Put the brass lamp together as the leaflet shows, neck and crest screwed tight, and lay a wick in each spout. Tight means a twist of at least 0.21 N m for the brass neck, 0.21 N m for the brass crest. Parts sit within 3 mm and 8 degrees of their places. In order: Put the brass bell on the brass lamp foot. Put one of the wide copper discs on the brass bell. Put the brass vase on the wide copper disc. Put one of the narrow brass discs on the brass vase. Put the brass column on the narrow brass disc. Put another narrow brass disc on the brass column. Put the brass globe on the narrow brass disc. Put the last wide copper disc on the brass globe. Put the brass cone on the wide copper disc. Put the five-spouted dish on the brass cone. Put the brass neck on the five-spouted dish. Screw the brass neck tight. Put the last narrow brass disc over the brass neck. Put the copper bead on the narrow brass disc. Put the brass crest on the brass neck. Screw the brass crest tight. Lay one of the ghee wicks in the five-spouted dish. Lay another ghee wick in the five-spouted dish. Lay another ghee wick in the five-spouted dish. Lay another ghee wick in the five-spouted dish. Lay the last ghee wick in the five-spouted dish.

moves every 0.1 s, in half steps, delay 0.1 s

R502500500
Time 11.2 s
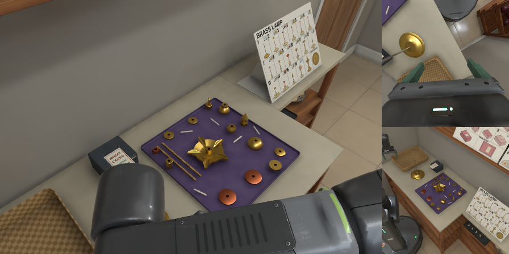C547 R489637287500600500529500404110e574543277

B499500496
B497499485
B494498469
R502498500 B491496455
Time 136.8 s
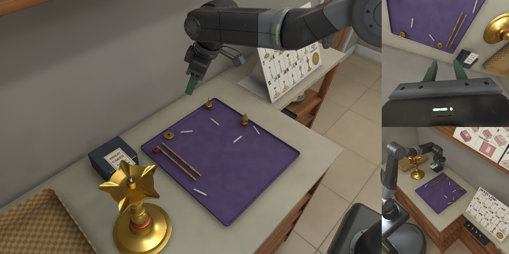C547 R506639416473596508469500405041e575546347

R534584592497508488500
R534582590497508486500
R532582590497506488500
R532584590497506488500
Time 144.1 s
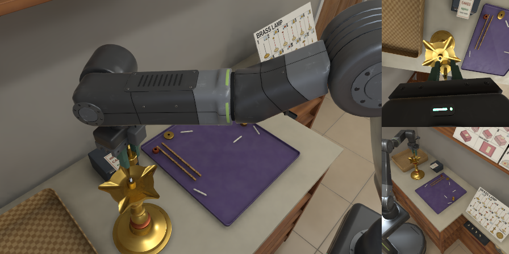C547 R472634344500600501548499587025e557549317

R497498486
hold
R504498500
hold
hold
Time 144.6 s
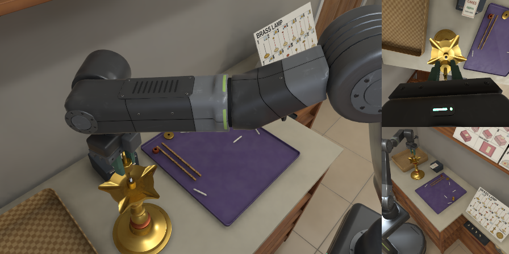C547 R471635341500600500548500588025e556550316

hold
R504498502
R506498504
hold
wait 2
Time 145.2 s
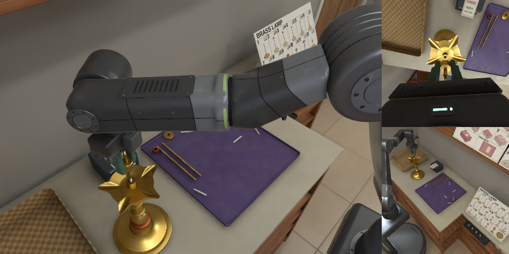C547 R471635342500600500548500588025e556550316

R504510500
R504524500
R504536500
R504540500
R504532500
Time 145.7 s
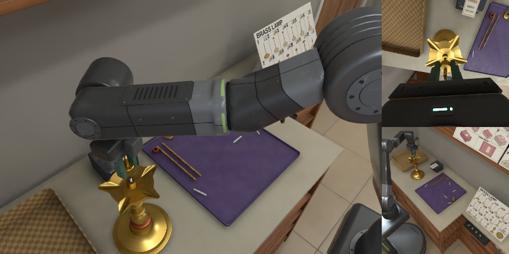C547 R471640342500600500548500588025e555551316

R504520500
R504514500
R504514500
R504508502
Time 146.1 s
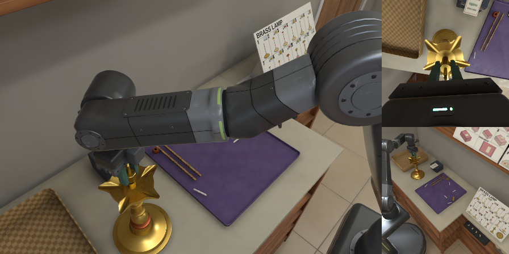C547 R471645342500600500548500588025e553552316

R504500502
hold
hold
R504500502500526500500
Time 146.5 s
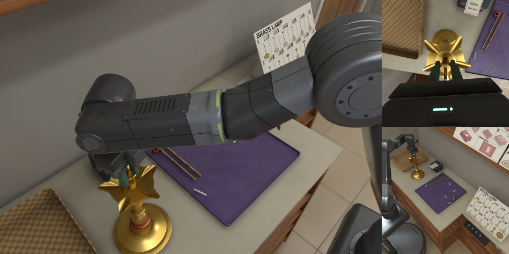C547 R471646342500600500548500588025e553552316

R506500502502554500500
R506500502502584500500
R506500502500604500500
R508500502500614500500
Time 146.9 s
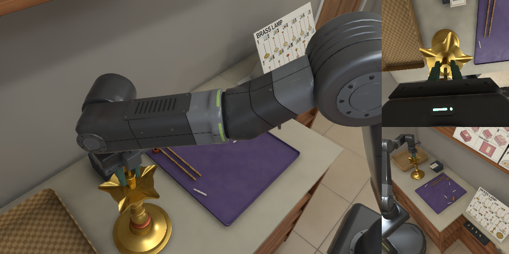C547 R471646342500600500582500558025e553552316

R508500502500614500500
R508500502500614500500
R508500500500614500500
R506500500500614500500
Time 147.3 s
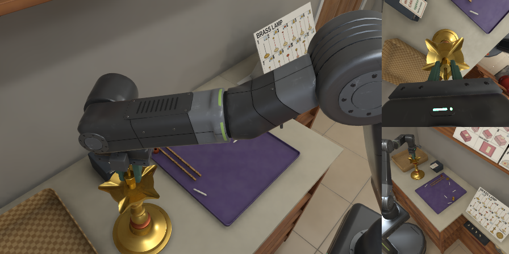C547 R472646342500600500599500488025e554551316

R506500498500614500500
R506500498500616500500
R504500498500616500500
R504500498500614500500
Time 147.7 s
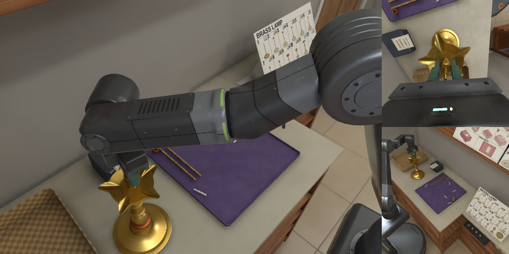C547 R473646342500600500548500412025e554551316

R504500498500614500500
R502500498500614500500
R502500498500614500500
R502500498500614500500
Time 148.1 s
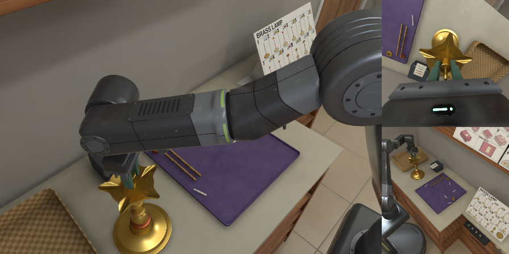C547 R473646341500600500467500405025e554551316

R500500500500614500500
R500500500500614500500
R500500500500614500500
R500500502500614500500
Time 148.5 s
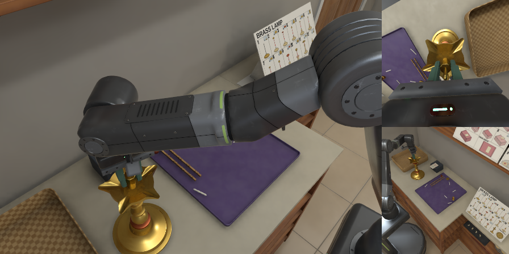C547 R472646340500600500408500461025e554551315

R500500502500614500500
R500500502500614500500
R500500504500614500500
R502500504500616500500
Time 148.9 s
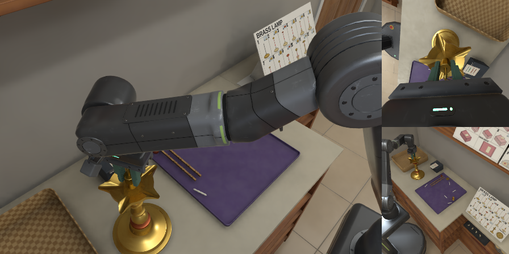C547 R472646340500600500409500542025e553552315

R502500504500612500500
R502500504500594500500
R502500504500570500500
R504500504500538500500
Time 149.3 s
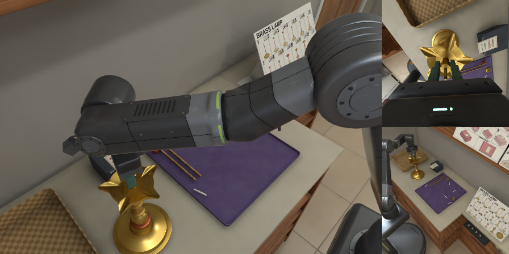C547 R471646341500600500462500592025e553552316

R504500502500514500500
hold
hold
R504502502500498500516
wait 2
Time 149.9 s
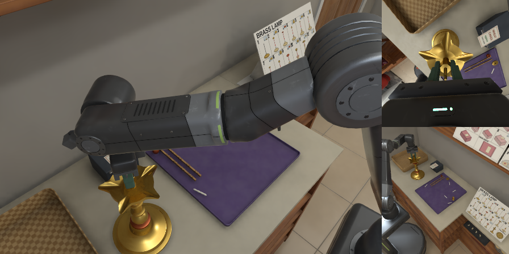C547 R471646341500600500472500596025e553552316

hold
hold
hold
R502496500500496502500
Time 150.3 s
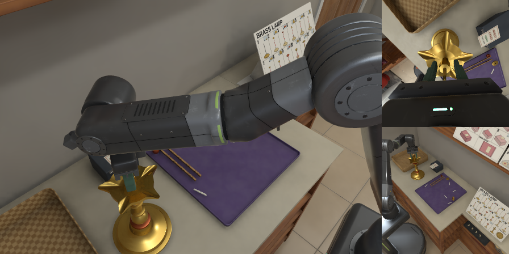C547 R471647341500600500472500596041e553552316

R506496500500474502500
R508496502500448500500
R508496500500418500500
R504498500500398500500
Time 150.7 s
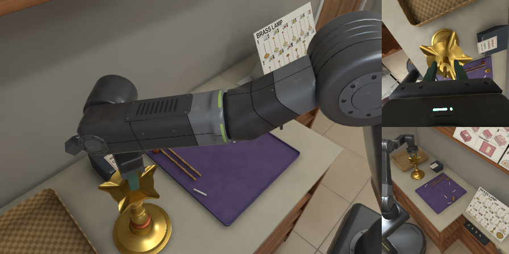C547 R472647341500600500448500585041e554552316

R502498500500388500500
R502498500500386500500
R504498500500386500500
R504498500500386500500
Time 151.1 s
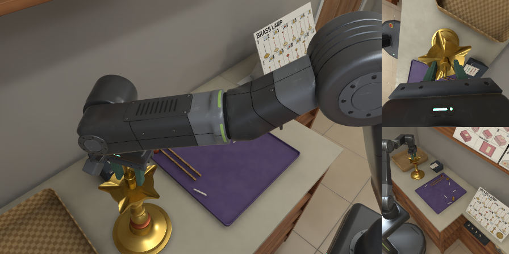C547 R472647341500600500402500520041e554552316

R502498500500386500500
R502498500500386500500
R504498500500386500500
R504498500500386500500
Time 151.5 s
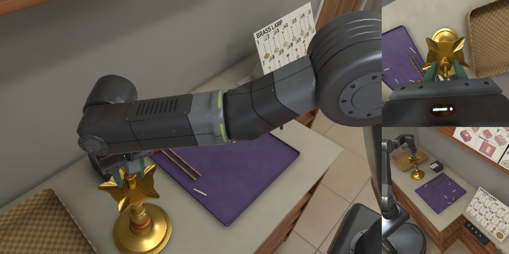C547 R472647341500600500414500449041e554552316

R502498500500386500500
R502498500500386500500
R502500500500386500500
R504498500500386500500
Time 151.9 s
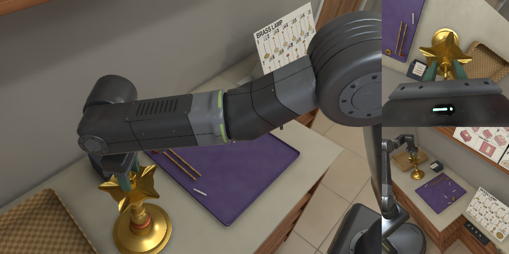C547 R472647341500600500491500400041e554552316

R504498502500386500500
R504498502500386500500
R502498500500386500500
R502498500500386500500
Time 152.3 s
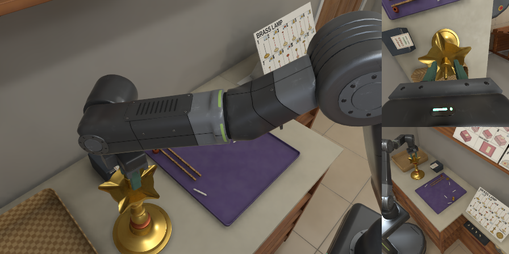C547 R472647341500600500568500427041e554552316

R502498500500386500500
R504498500500386500500
R504498500500386500500
R504498500500386502500
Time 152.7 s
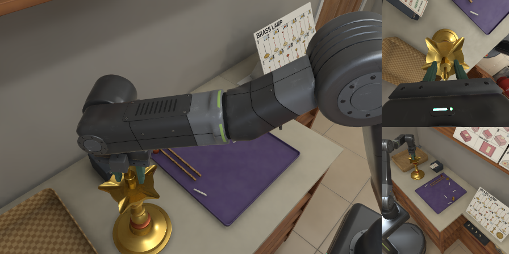C547 R472647341500600500600500502041e553552316

R502498500500386502500
R502498500500390500500
R502498500500408500500
R504498500500430500460
